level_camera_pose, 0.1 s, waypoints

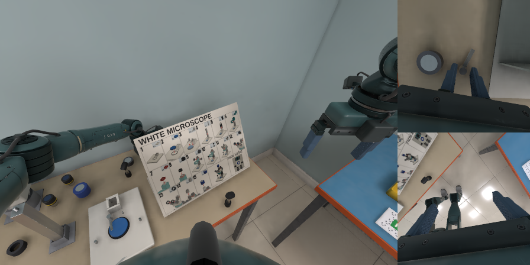R 305 282 249, -1 100 0, 100 1 -2, 110. L -201 586 482, 23 97 9, 39 0 -92, 26. Base. Camera 612, 0 66 75, 100 0 0
R576570312499600500600501498110 L450647370523597509539500408026 B500500500

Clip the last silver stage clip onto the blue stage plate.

R576570312500600500600500498110 L450648370523597510539500408026
